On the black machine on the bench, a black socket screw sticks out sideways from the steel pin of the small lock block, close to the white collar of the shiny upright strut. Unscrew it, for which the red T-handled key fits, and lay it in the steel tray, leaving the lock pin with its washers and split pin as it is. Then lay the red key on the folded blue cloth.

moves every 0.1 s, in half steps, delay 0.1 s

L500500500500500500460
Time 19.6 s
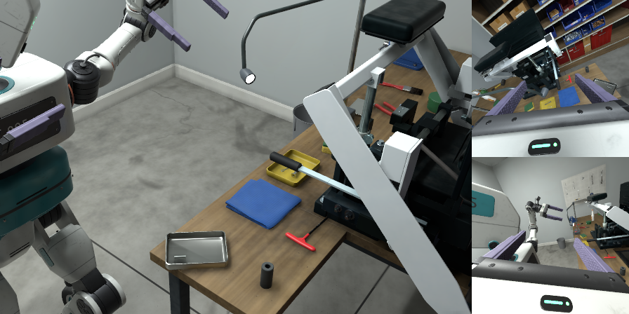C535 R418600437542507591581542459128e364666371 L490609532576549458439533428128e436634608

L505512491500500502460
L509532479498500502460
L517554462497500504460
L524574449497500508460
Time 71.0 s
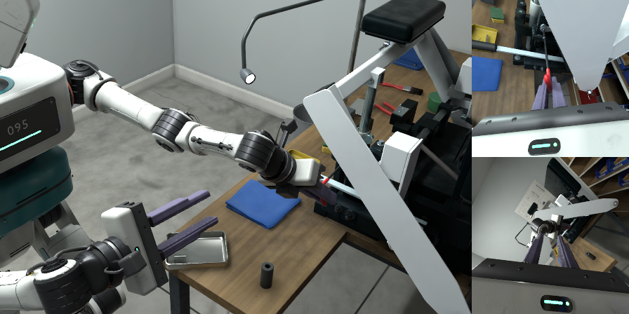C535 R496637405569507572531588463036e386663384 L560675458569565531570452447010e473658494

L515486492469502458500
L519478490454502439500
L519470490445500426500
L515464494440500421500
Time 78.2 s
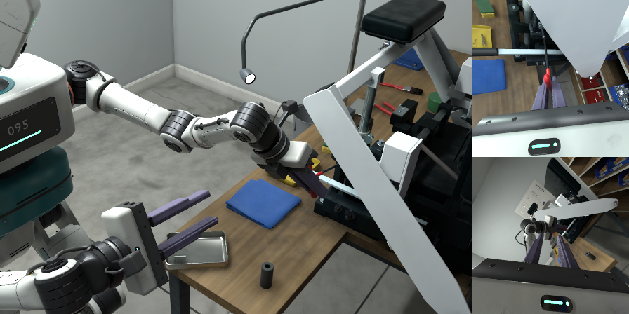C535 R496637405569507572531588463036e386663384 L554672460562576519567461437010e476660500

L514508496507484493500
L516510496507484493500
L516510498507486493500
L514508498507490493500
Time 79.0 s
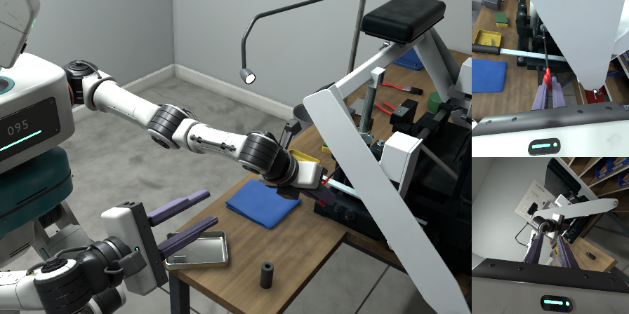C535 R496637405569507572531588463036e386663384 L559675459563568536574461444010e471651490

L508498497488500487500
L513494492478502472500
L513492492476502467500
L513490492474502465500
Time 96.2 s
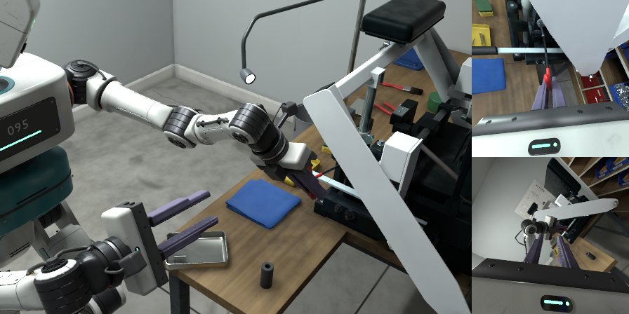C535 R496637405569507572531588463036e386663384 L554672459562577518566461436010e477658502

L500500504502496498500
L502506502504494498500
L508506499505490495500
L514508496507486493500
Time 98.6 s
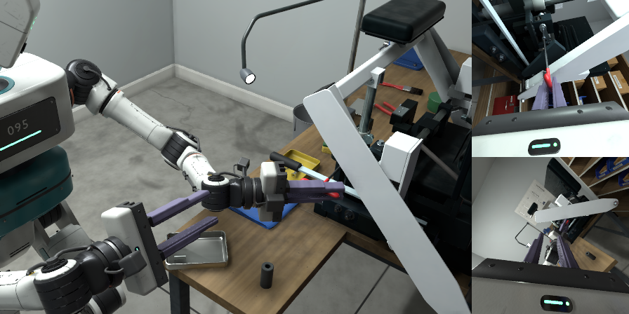C535 R496637405569507572531588463036e386663384 L565664454599494508493400504010e473686517

L491464511440500425500e488500465
L489472511452500439500e488490451
L491482509467500460500
L493488509476500471500
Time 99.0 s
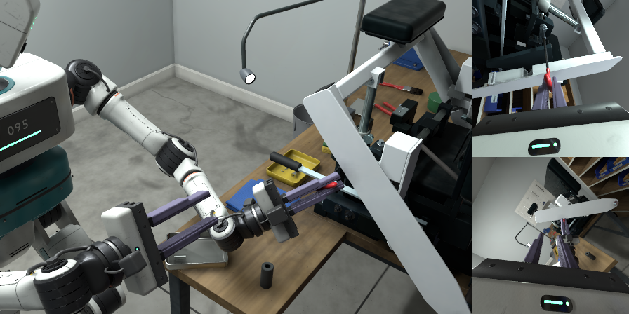C535 R496637405569507572531588463036e386663384 L563658456586452518449423537010e470688512

L495490507479500474500
L495490509479500476500
L495490509479500476500
L495492507483500480500
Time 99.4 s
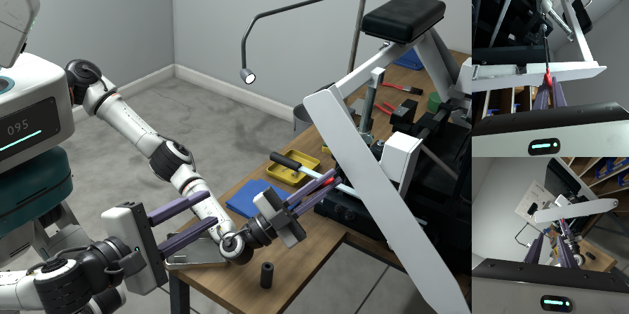C535 R496637405569507572531588463036e386663384 L561656457576440526436440548010e468684502

L496496502493500493500
L498498496500500502500
L493498493
L493500489503500506500
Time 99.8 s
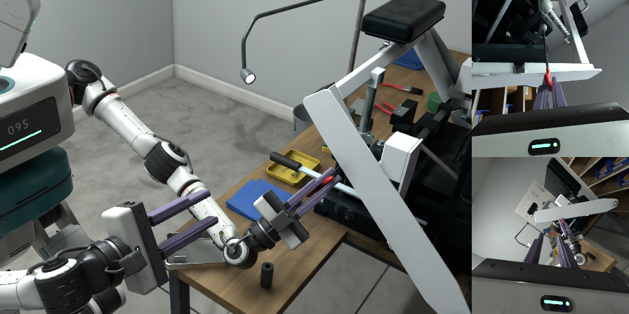C535 R496637405569507572531588463036e386663384 L561655457573437528433445550010e466680495

L496504484512500517500
L500508482519500526500
L509512493522500530500
L509512495524500529500
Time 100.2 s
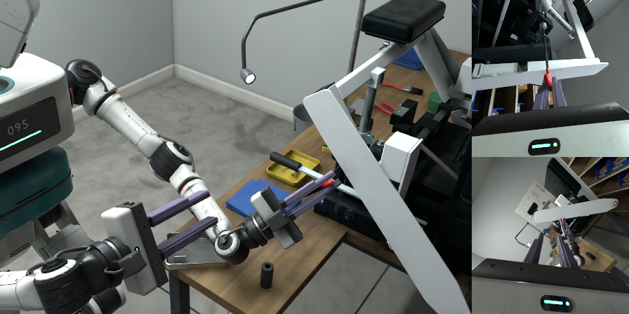C535 R496637405569507572531588463036e386663384 L561657455581446522442431544010e468685503

L509512493526500531500
L511520493536500548500e516506548
L513528492548500565500e520496544
L509534493558500576500e517484520
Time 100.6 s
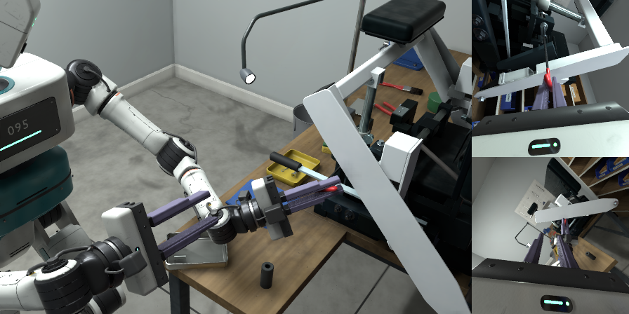C535 R496637405569507572531588463036e386663384 L563661454595470512468408524010e470688513

L503540496565500583500e517466490
L494540501565504587500e518448470
L482538504563510589500e519430455
L471530512561518589500e520412453
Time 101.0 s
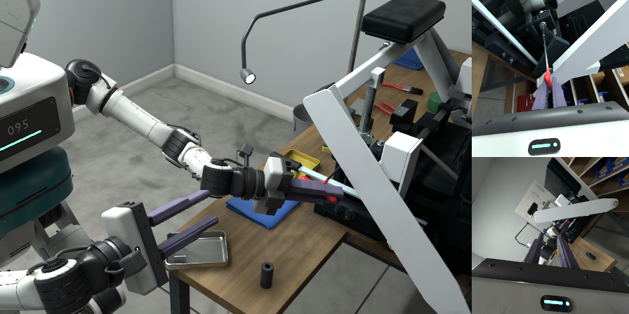C535 R496637405569507572531588463036e386663384 L563669453596527510528406479010e474682513

L460520519559526587500
L460510521547526573500
L470504516535520552500
L483502512522512530500
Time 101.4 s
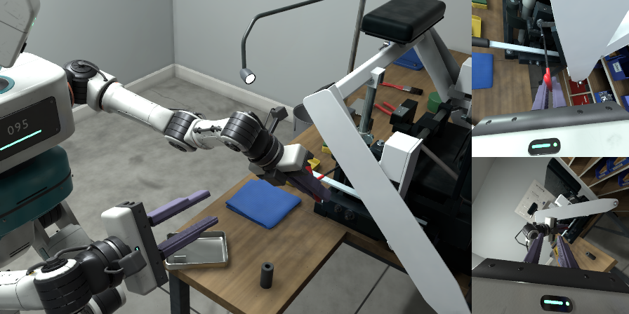C535 R496637405569507572531588463036e386663384 L556672457568572515565451442010e478663505

L497500508
L503502506500500502500
L500502504
L499502504
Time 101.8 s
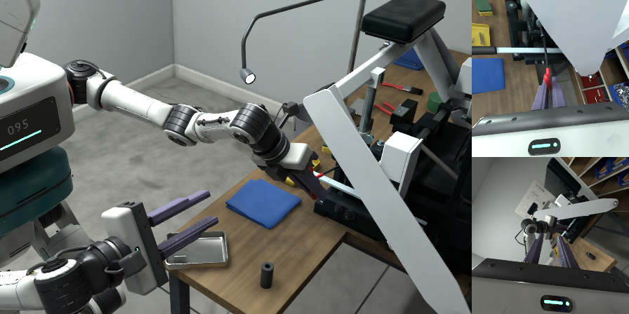C535 R496637405569507572531588463036e386663384 L554672459562577518567461436010e477657502

L499504504
hold
L502496502
L502492502
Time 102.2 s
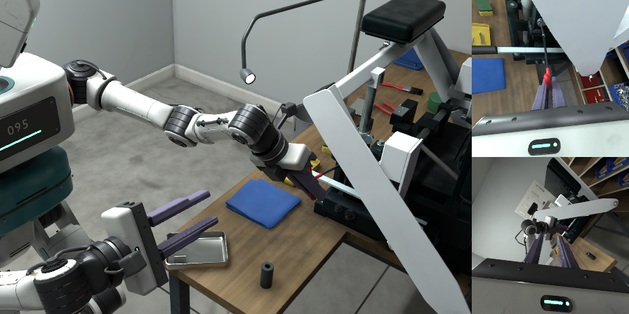C535 R496637405569507572531588463036e386663384 L554673459562576518566461436010e478658503

L500490504
L500496504502498500500
L500502504504496498500
L504506500505492495500
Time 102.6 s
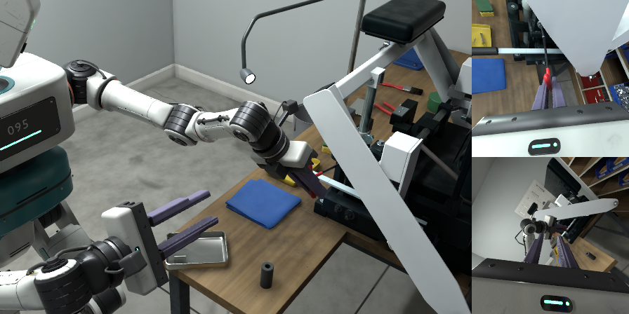C535 R496637405569507572531588463036e386663384 L554672459562577518567461437010e478657503

L510508499505488495500
L514508496507486495500
L516510496509484493500
L516512496509486493500
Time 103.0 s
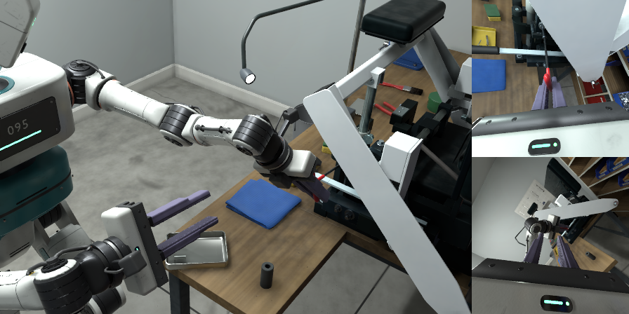C535 R496637405569507572531588463036e386663384 L556674459562573528571462440010e476655498

L514510498507488493500
L510506499503492496500
hold
L502500502
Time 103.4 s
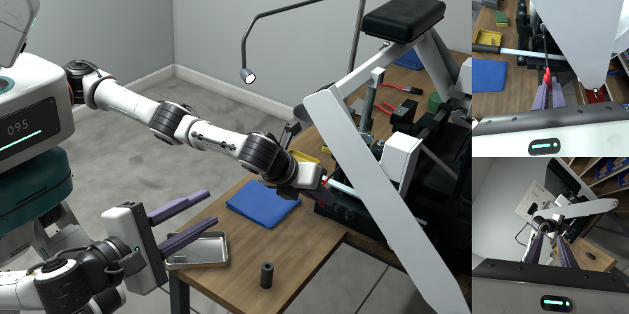C535 R496637405569507572531588463036e386663384 L559676459563569536574462444010e471649491

hold
hold
L506500499493500491500
L511496495483502476500
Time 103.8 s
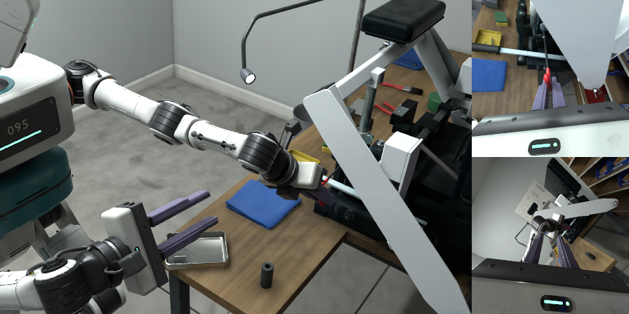C535 R496637405569507572531588463036e386663384 L559675459563569536574461445010e471649491

L513494492476502469500
L513490492474502467500
L513488490469502462500
L517480488457502445500
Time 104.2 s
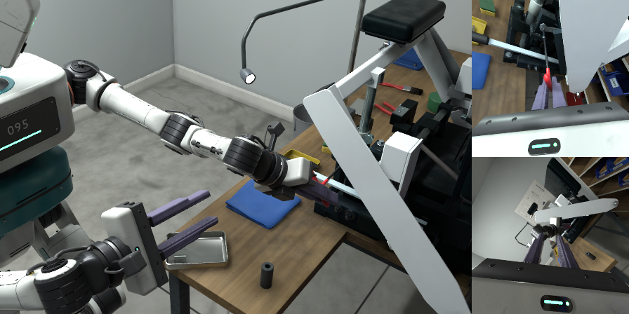C535 R496637405569507572531588463036e386663384 L561674457576559526563440451010e476662500

L519472488445502428500
L515464490440502423500
L509462495438502421500
L506460499438500421500
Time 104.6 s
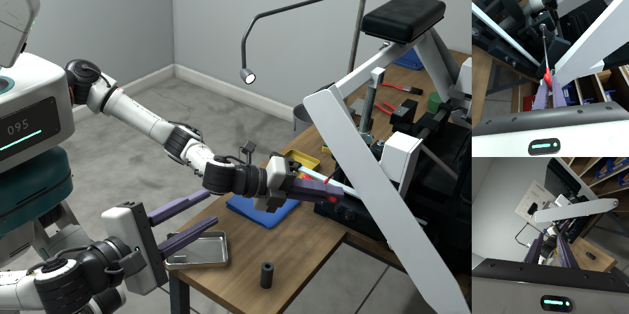C535 R496637405569507572531588463036e386663384 L564669455597523510525405480010e476679514

L500460504438500421500
L493462509438500421500e484516482
L489466511443500426500e486498455
L489476511457500445500
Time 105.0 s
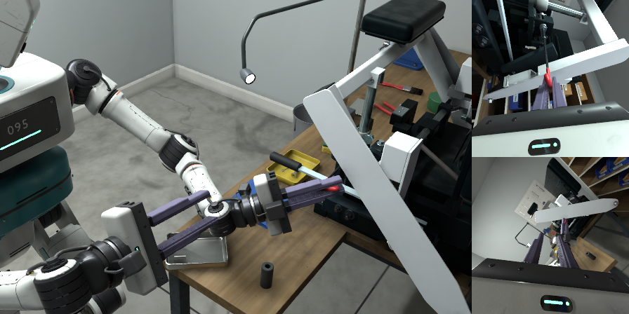C535 R496637405569507572531588463036e386663384 L564660455592464513462412528010e472688516

L491484509472500465500
L493488509477500475500
L495490509479500474500
L495492507479500474500
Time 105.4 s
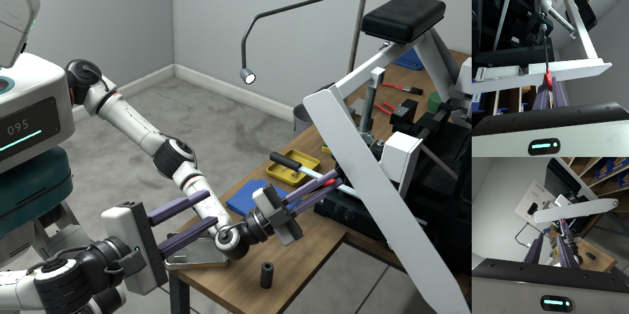C535 R496637405569507572531588463036e386663384 L562657456581446521442431543010e469685507

L495492509479500476500
L495494505
L498498500496500499500
L495500495500500502500
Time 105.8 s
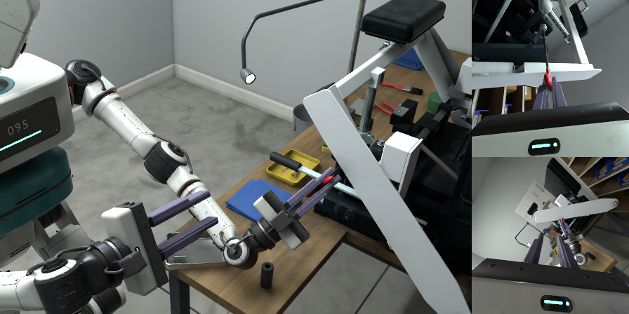C535 R496637405569507572531588463036e386663384 L560655457572437528433445550010e466680495

L493500491
L494502487505500509500
L498506484515500522500
L505510489522500530500
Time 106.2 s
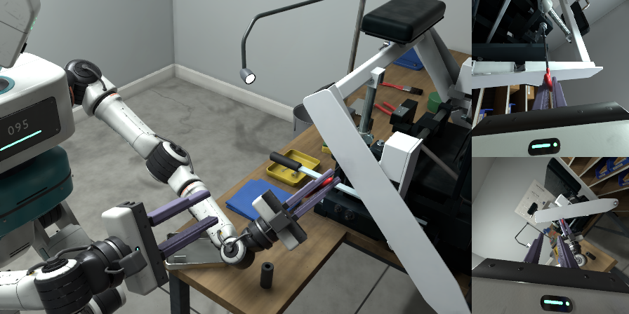C535 R496637405569507572531588463036e386663384 L560656456574439527435442549010e466681497

L509512493524500529500
L509510493524500529500
L509514493529500537500e514508549
L513524494543500555500e519500552
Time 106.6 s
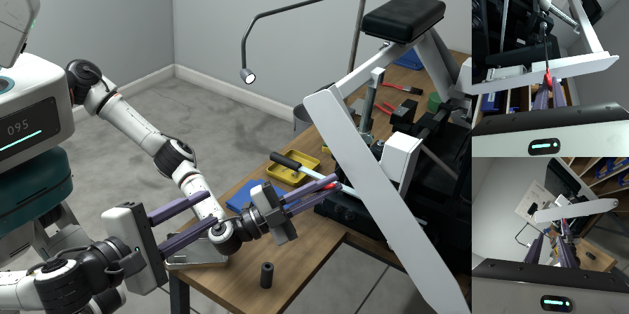C535 R496637405569507572531588463036e386663384 L561658454587454518450422538010e469687509

L513536492557500572500e519492538
L507538493562500581500e517476508
L500540498565502587500e518456480
L488538503565506589500e520436463
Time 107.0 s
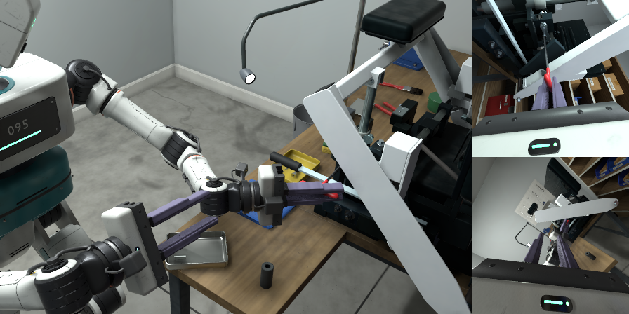C535 R496637405569507572531588463036e386663384 L564665453600504509504400497010e473685516

L477534509564514591500
L466524516559522589500
L458514519552526582500
L464506519540522562500
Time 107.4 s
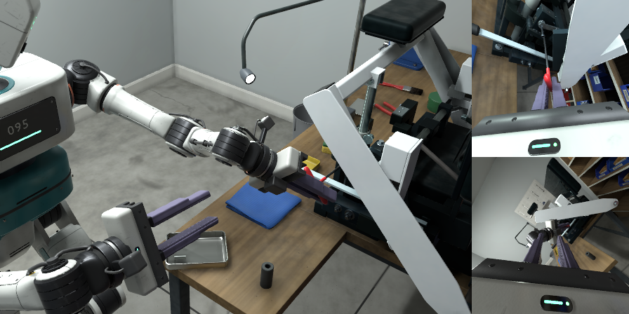C535 R496637405569507572531588463036e386663384 L559671456578561513559435452010e477669508

L475502513527516541500
L491502511515510520500
L501500508
L503502506
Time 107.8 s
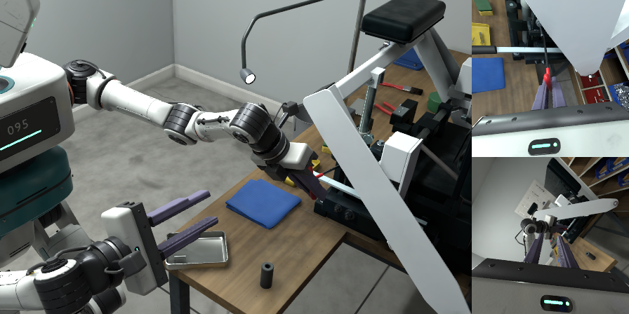C535 R496637405569507572531588463036e386663384 L554672459561577518567461436010e478656502

L500504504
L499506504
L499504504
L500500502
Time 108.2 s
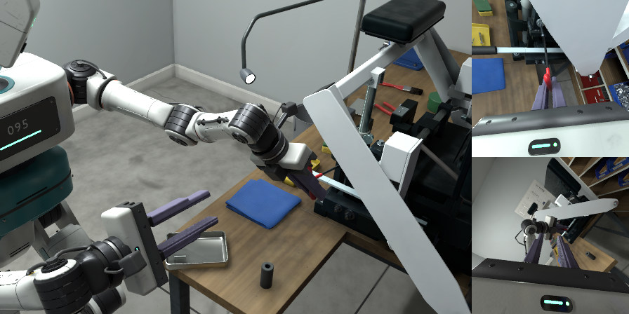C535 R496637405569507572531588463036e386663384 L554673459562576517566461436010e478658503

L502494502500498500500
L500492502
L500494504
L500500502502498498500
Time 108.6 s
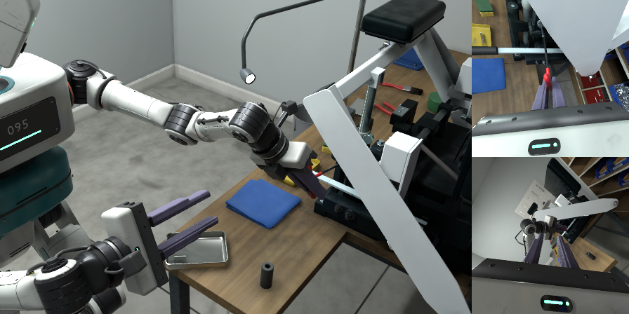C535 R496637405569507572531588463036e386663384 L554672459562577518567461437010e478657503

L502504502504496498500
L506506499505490495500
L512508497507486495500
L516510496507484493500
